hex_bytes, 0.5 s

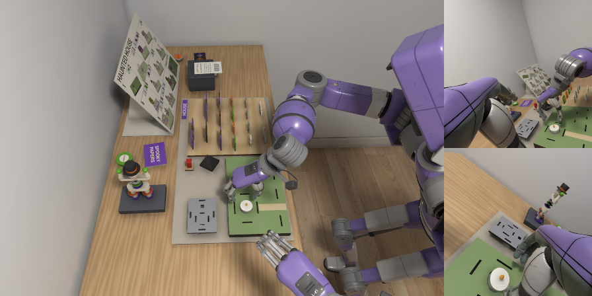R 67 812 464, 0 100 -1, -100 0 -3, 49, tips 15 15 125, 24 79 125, 7 79 125, -10 41 66. L 141 657 230, -10 82 57, 68 47 -56, 96, tips 15 12 123, 21 -106 124, 4 -106 125, -13 -107 122. Base. Camera 887, 0 78 62, 100 0 0

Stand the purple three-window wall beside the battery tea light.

30FAE16C37C67FC80DD518008C180180173D80180073D801800800800800800800800800800000800800800800800800800800800800800800800800800
